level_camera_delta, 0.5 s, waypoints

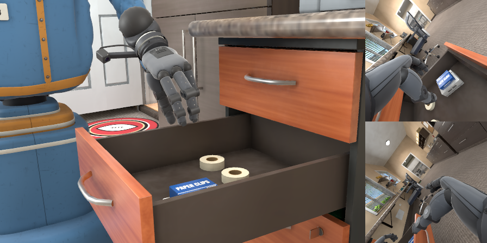R -417 77 618, 98 1 -21, -21 3 -98, 96, tips 17 -13 122, 29 106 124, 6 107 125, -18 107 121. L -15 155 655, 28 95 -13, -37 23 90, 66, tips 16 -6 124, 27 -88 125, 6 -88 125, -13 -40 67. Camera 331, -1 25 97, 100 4 0

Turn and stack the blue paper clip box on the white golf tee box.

R500501499500500500500 L495488513496501502501t500500500i500500500m500500500r500500500
